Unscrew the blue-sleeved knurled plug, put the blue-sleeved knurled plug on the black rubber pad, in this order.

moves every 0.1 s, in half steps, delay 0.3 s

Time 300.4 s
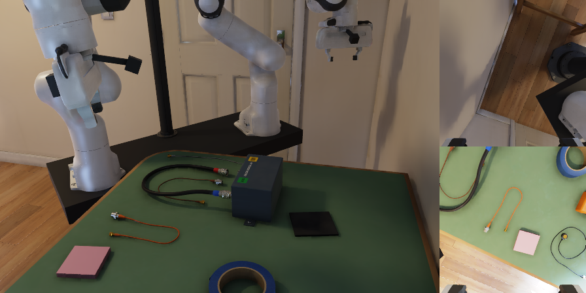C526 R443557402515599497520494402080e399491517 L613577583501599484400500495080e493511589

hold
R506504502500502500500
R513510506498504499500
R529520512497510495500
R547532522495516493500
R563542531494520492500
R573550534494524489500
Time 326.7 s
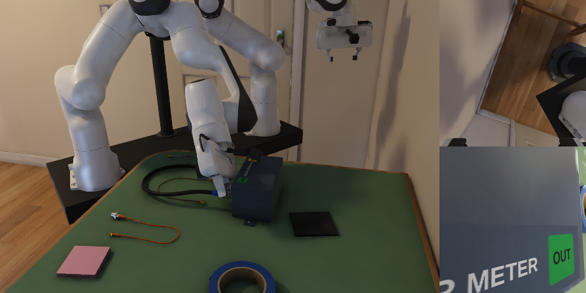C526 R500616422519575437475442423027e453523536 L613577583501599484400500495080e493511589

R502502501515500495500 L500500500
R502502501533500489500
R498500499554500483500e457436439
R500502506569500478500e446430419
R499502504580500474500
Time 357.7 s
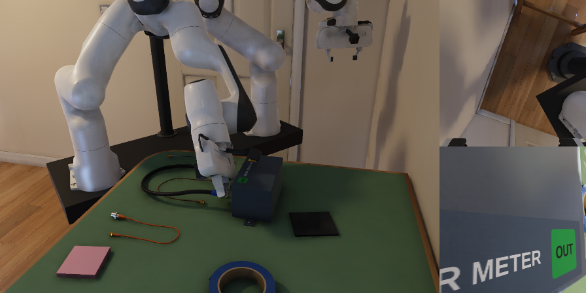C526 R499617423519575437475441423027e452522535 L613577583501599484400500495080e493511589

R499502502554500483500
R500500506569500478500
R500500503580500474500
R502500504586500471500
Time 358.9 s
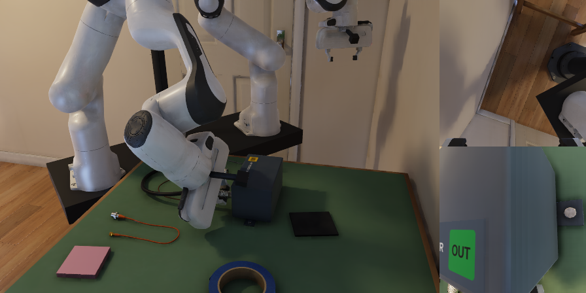C526 R500617425552577538474557422019e441509498 L613577582501599484400500495080e493511589

R498504496418500527500e505498583
R500502494417498529500
R500500494420498528500
R500498494425498525510
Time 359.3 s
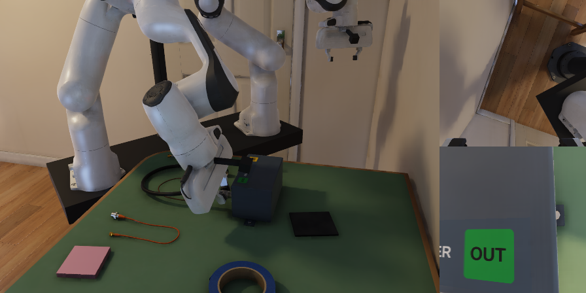C526 R500617424540592501469515406019e440506510 L613577583501599484400500495080e493511589

R498498496440498520508
R500498497461500514500
R500500500495500503500
R500502503526498491500
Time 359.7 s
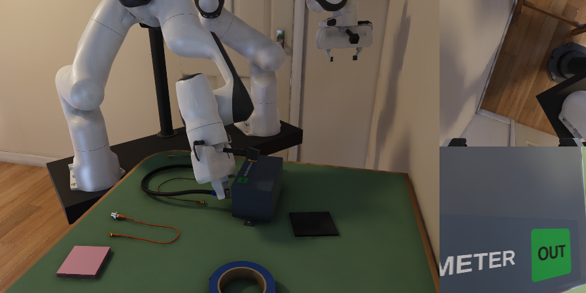C526 R499617423523582448473454415019e448515529 L613577582501599484400500495080e493511589

R498502499553500482500
R500502503569500478500
R500502506580500474500e448444407
R500498506586500471500
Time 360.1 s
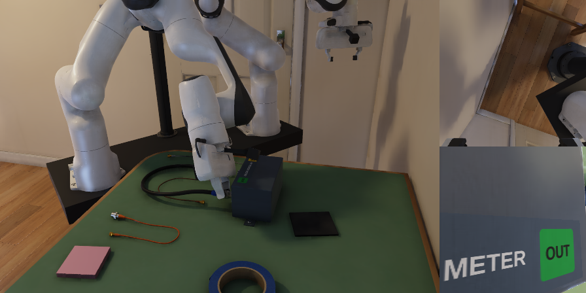C526 R499617423524584451472458414027e449518532 L613577583501599484400500495080e493511589

R502494504583500471500
R502492507575498475473
R499494504560498480500
R499496502542500486500
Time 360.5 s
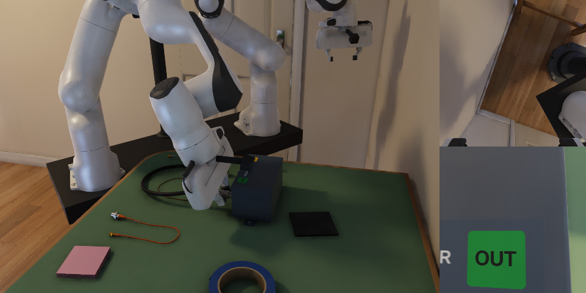C526 R500618424539592499469512406027e440507513 L613577583501599484400500495080e493511589

R502500501508500497500
R501502498475500507500e489486525
R501502498447500518500
R500504497431500522500
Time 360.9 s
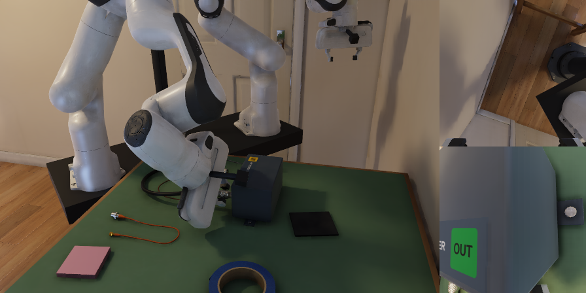C526 R500617424552576539474557422022e441510499 L613577582501599484400500495080e493511589

R500504494420500526500
R500502494416498530500
R500500494420498528500e544544586
R500500494427498524510e549558574
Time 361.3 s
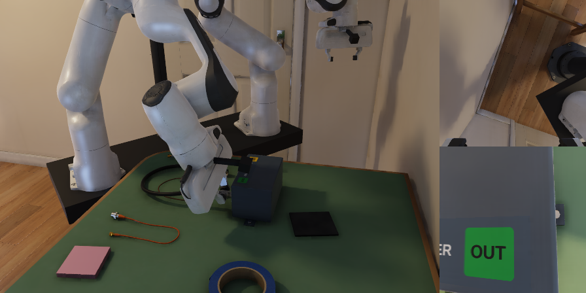C526 R500617424541591502469515406019e439506509 L613577583501599484400500495080e493511589

R500498494440500520508e547560559
R501498496458500514500e535548539
R501500498493498502500e506508505
R502502501528498492500e478468473
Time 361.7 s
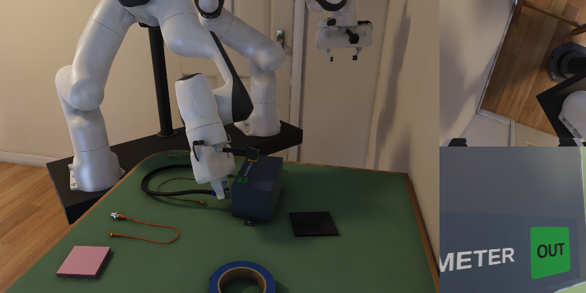C526 R499617423523582448472454415019e447515529 L613577583501599484400500495080e493511589

R500502500554500483500
R499502504569500478500
R499500504580500474500
R500500506586500471500
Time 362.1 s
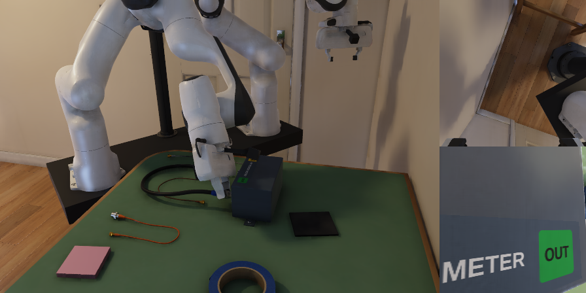C526 R500617423524584451472458414027e449517531 L613577583501599484400500495080e493511589

R503496505583500471500
R500492506575500475473
R499492504560500480500
R499496502542500486500e506516447
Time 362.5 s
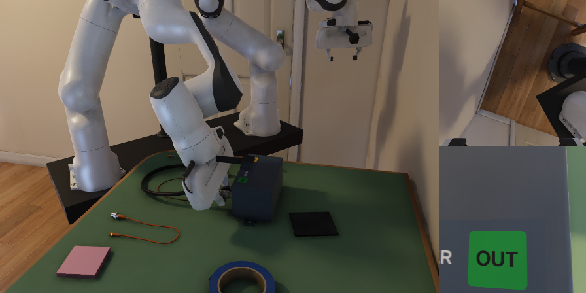C526 R500618424541591506469520407027e441507513 L613577583501599484400500495080e493511589

R502500501508498497500e497502485
R501502498475498507500
R501504498446500517500
R500504497431500522500
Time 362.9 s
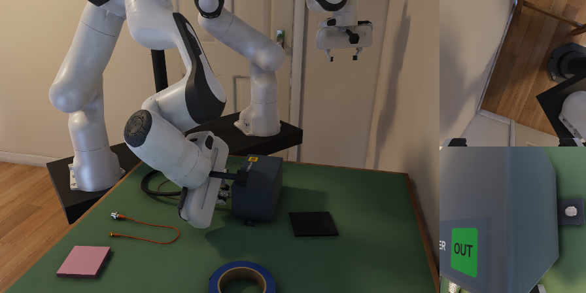C526 R500616424552576539474557422019e441509499 L613577582501599484400500495080e493511589

R501504496421500527500
R500504494414500529500e528522590
R500502494418498527500e544544586
R500500494425498525510e554560578
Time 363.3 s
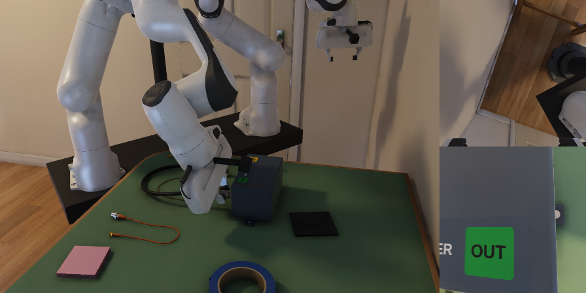C526 R500617424542590509470524408019e439506509 L613577583501599484400500495080e493511589

R501500496440500520508
R501500496458500514500
R500500497478498507500
R500502500492498503500
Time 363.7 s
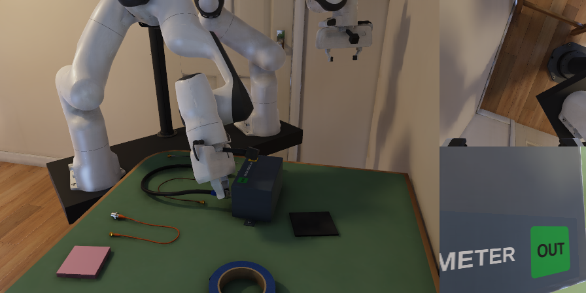C526 R499617423524585453472460413019e447514529 L613577583501599484400500495080e493511589

hold
hold
R502500501
hold
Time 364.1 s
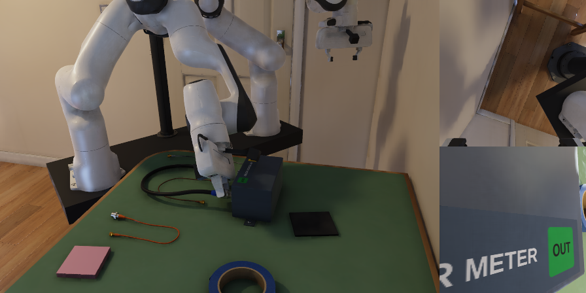C526 R499617422519575436475441423027e452521533 L613577583501599484400500495080e493511589

hold
hold
R499500502517500496500
R500502503536500489500
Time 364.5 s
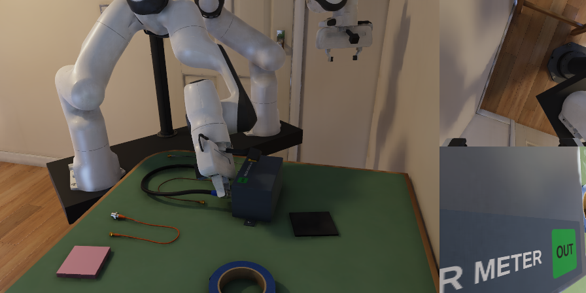C526 R499617423519575436475441423027e452521534 L613577583501599484400500495080e493511589

R497500500554502481500
R500500503569500478500
R500500503580500474500
R500500506586500471500
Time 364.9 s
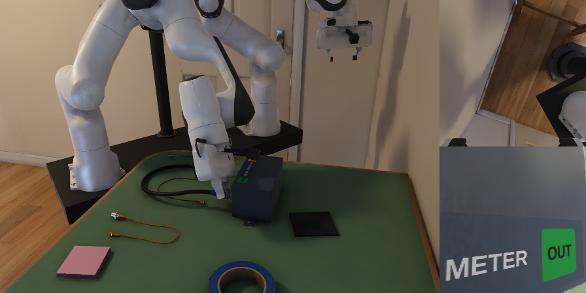C526 R499617423524584451472458414027e449517531 L613577583501599484400500495080e493511589

R502496504583500471500e479486405
R502492504575500475473e495506414
R500492503560500480500e506516431
R499496502542500486500
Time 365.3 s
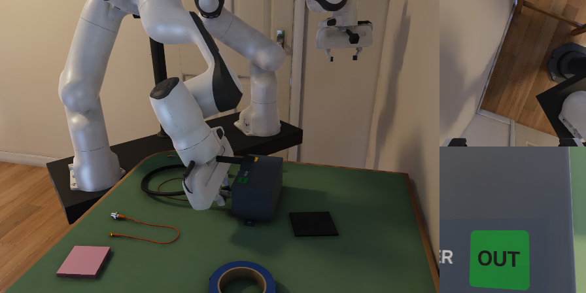C526 R500618424541591507470521407027e441507513 L613577583501599484400500495080e493511589

R498498499507498495500
R500500500472500508500
R498502499447502518500
R498502496432500523500
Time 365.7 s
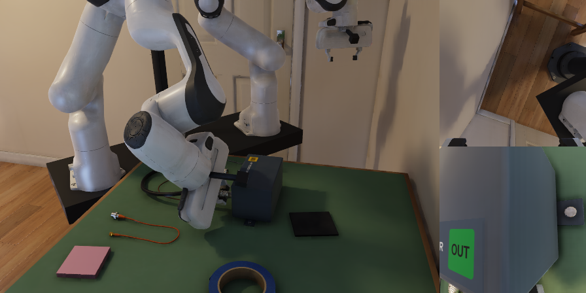C526 R500617425552576540475558422019e441509498 L613577582501599484400500495080e493511589

R498504496421500527500e504498581
R500502494414498529500
R500500494418498527500
R500498494425498525510
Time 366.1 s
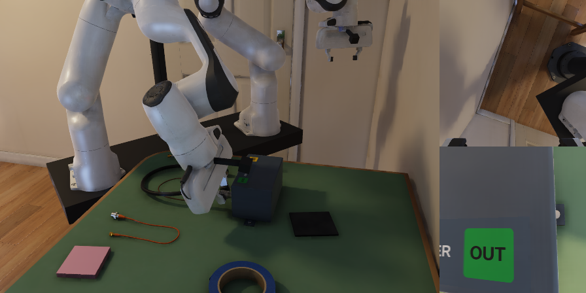C526 R500617424540592502469516406019e439506510 L613577583501599484400500495080e493511589

R498498496440498520508
R500498497461500514500
R498500499495500503500
R500500500526500491500e475464468 L500500500
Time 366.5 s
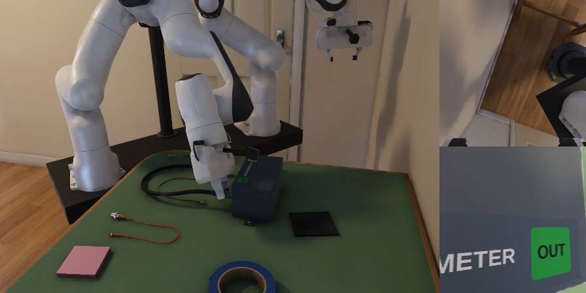C526 R499617423523582448473454416019e447515529 L613577582501599484400500495080e493511589

R498502499553500482500e455438439
R500502506569498478500e446436424
R500502506580500474500e450446411
R500500506587500473500
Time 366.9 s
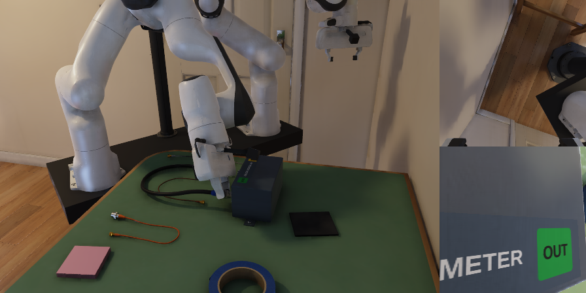C526 R499617423524584451472458414027e449517531 L613577582501599484400500495080e493511589

R503494505583500471500
R502492504575500475473
R499494504561498479500
R499496502542498486500
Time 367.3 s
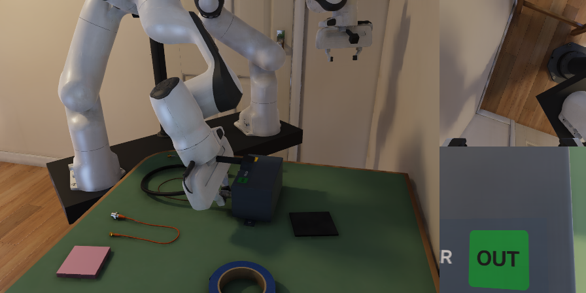C526 R500618424541591507470520407027e440507513 L613577583501599484400500495080e493511589

R500498500508500497500
R500502500475500507500e489486525
R500504500449500516500e483478554
R500504497432500523500
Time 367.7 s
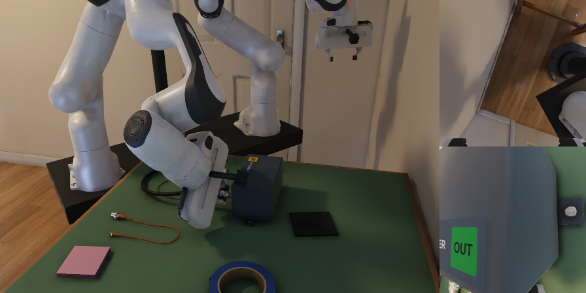C526 R500616425552576539475557422020e441509498 L613577582501599484400500495080e493511589

R498504496422500525500
R498504496418500527500
R495502496418500527500e540538585
R495500496425500525500
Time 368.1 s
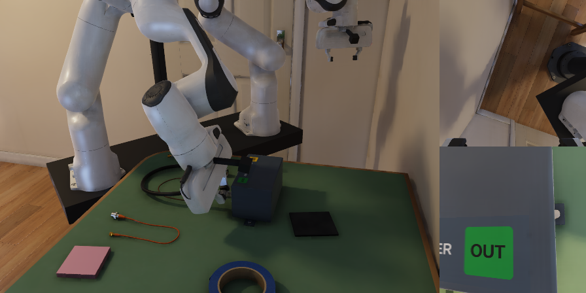C526 R499617424540592503469516406019e439506509 L613577583501599484400500495080e493511589

R495500496440500520500
R497500497456500515500
R498500499477500509500
hold
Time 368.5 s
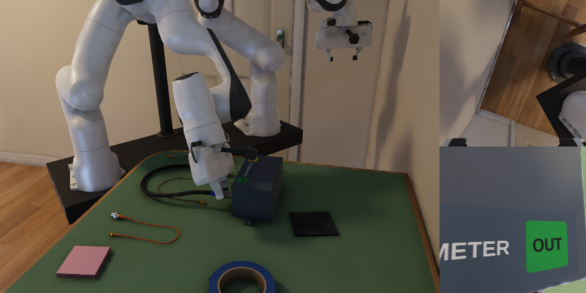C526 R499617423525586456472464411019e446512527 L613577582501599484400500495080e493511589

hold
hold
hold
R495500503508500497500
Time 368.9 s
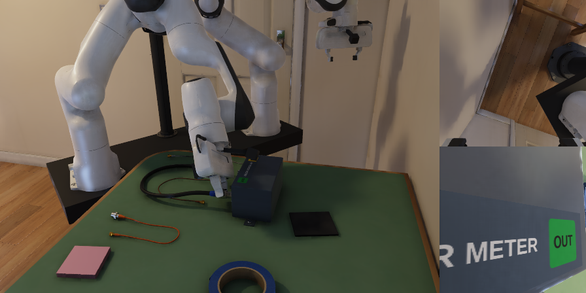C526 R498617423520577439475444421019e451519533 L613577583501599484400500495080e493511589

R488500505517500493500
R485492508515500495500
R486478517507498498500
R490456533503494500500
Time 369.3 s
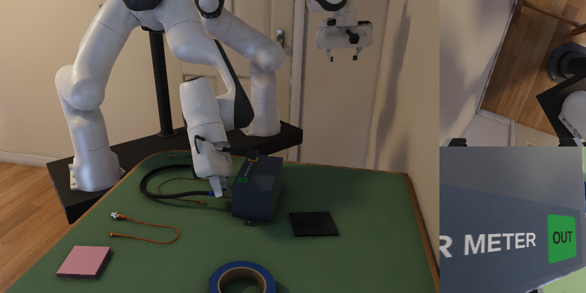C526 R497616424521579443474448419019e450518532 L613577583501599484400500495080e493511589

R493436544503492500500e444480573
R501416559502486501500e432488597
R509404566500482500500e419492599
R509400566500480500500e417502595
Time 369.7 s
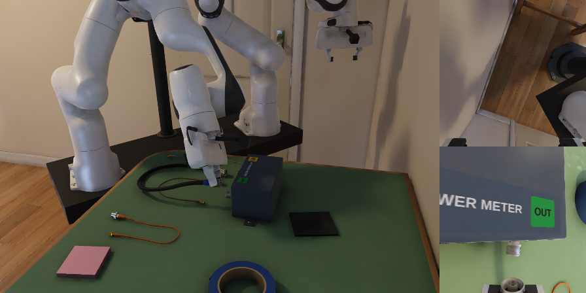C526 R495609429525582449476454415019e441510533 L613577582501599484400500495080e493511589

R513398567500476500500e418510585
R515398566500474500500
R517396563499474502500
R517394560499474502500
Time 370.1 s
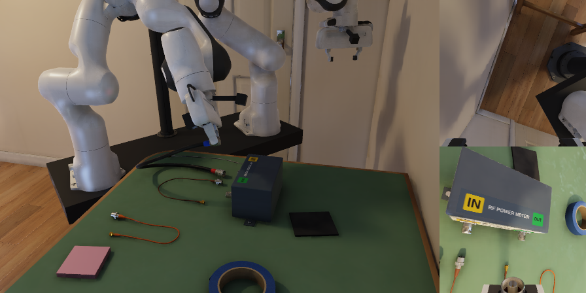C526 R496588443532583454489455412019e424508553 L613577582500599484400500495080e493511589

R517392557500474500500
R514390551500472500500
R515386547499470502500e461506514
R511384539499468502500e469496499
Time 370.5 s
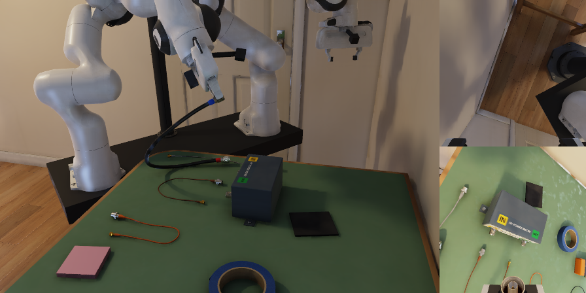C526 R499565457541582461507455411019e407511566 L613577583501599484400500495080e493511589

R510380528500466500500e473480482
R505380504500466500500e486468464
R501382480499470502500
R496396449497472503500
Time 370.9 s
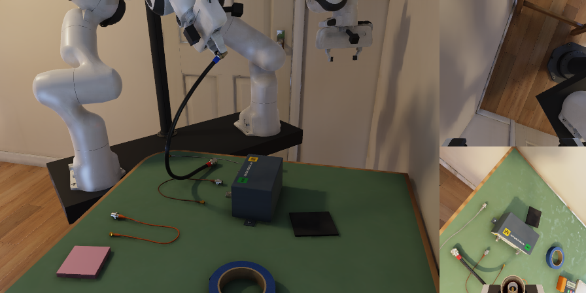C526 R501544466548583470525454415019e397512569 L613577583501599484400500495080e493511589

R492412421497470503500
R491432400497468503500
R491450389497466503500
R492468384497466503500
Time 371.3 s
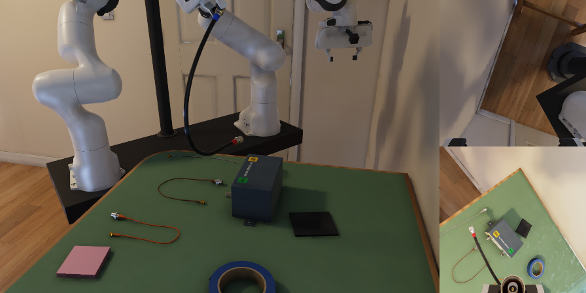C526 R501517461552583483548455425019e395503558 L613577583501599484400500495080e493511589

R492478382495466503500
R492488382493466502500
R492498382493466502500
R494510381496466502500
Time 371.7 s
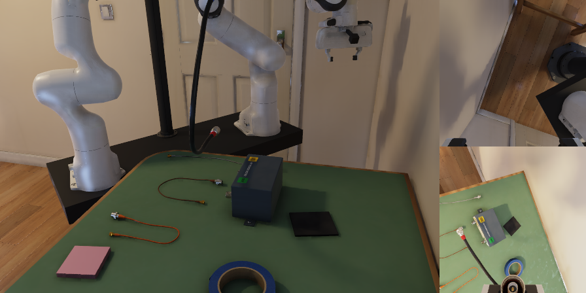C526 R499507436552585496568456442019e399493533 L613577583501599484400500495080e493511589

R496520383496466502500
R499536388494468500500
R503552396492468501500
R510576416492468501500
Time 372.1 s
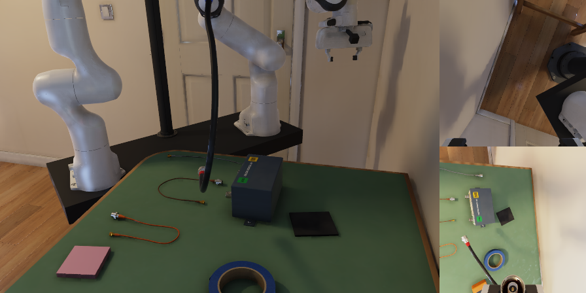C526 R497508409550587506582455465019e402492504 L613577583501599484400500495080e493511589

R517596438494470500500
R523606464493472499500
R529612488492474501500
R533612508492476503500
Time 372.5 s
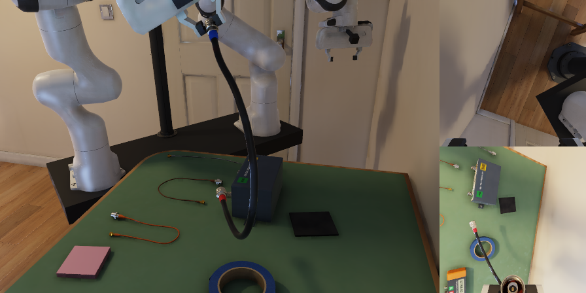C526 R498522388546588515589455490019e407500479 L613577582501599484400500495080e493511589

R538612517492478509500
R540610524491482513500
R545606531491484516500
R548604533493490520500
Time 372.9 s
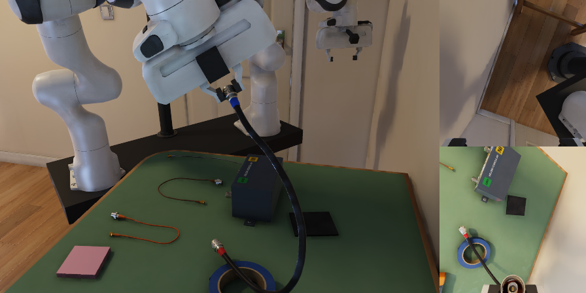C526 R505547386541589520590457511019e410505471 L613577582501599484400500495080e493511589

R553604533493498523500
R559600533492502525500
R562596532492502525500
R565596532493500523500
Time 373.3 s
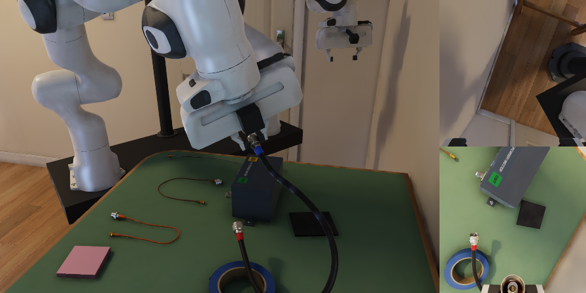C526 R515571392526595518593470522019e416509468 L613577582501599484400500495080e493511589

R569594531494500522500
R573592532494502519500
R570590529494502516500
R561580524496500510500
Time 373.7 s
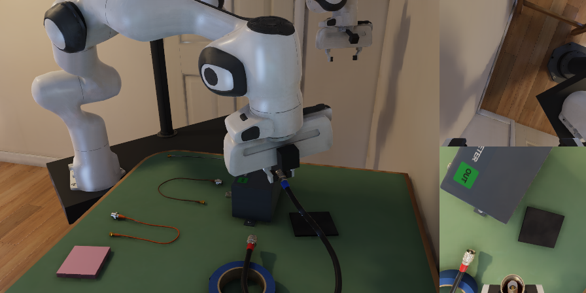C526 R529593399508599514597489523019e429519465 L613577582501599484400500495080e493511589

R552570519496500505500
R538558514
R528548511
R515532505
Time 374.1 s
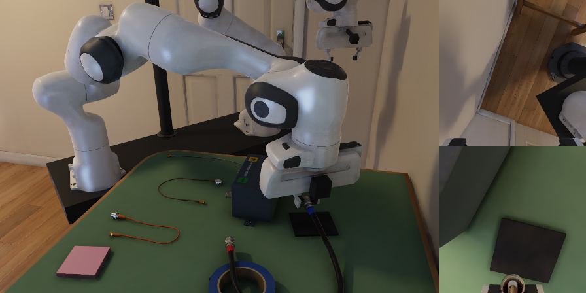C526 R543612404497599511597500523019e444537463 L613577582501599484400500495080e493511589

R506520502
R502510501501498498500
R502508501
R500506500
